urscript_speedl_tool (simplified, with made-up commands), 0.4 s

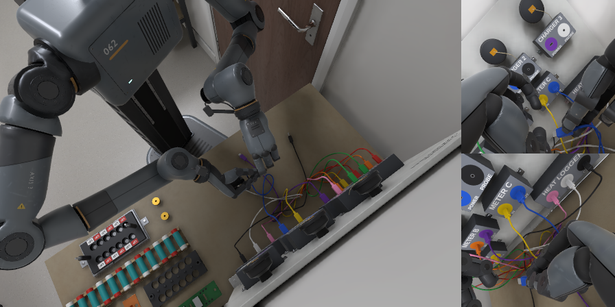R 9 737 192, 88 22 42, 18 66 -73, 0, tips 18 39 123, 24 49 124, 6 51 127, -14 43 56. L 31 692 212, 23 92 -30, -32 36 88, 13, tips 17 -26 108, 26 -67 109, 6 -44 75, -13 -40 67. Base. Camera 911, -7 94 33, 100 8 0

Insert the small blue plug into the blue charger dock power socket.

right: speedl(in_tool([-0.003, 0.000, -0.006, -0.02, 0.00, -0.08]), a=5)
right: rq_move(255)
right: set_thumb([-0.006, -0.021, 0.020])
right: set_index([0.001, 0.011, 0.007])
right: set_middle([0.000, 0.010, 0.008])
right: set_ring([0.000, 0.000, 0.000])
left: speedl(in_tool([0.021, 0.001, 0.033, -0.36, -0.02, 0.06]), a=5)
left: rq_move(220)
left: set_thumb([0.000, 0.000, 0.000])
left: set_index([0.000, 0.000, 0.000])
left: set_middle([0.000, 0.000, 0.000])
left: set_ring([0.000, 0.000, 0.000])
set_base([0.000, 0.000, 0.000])
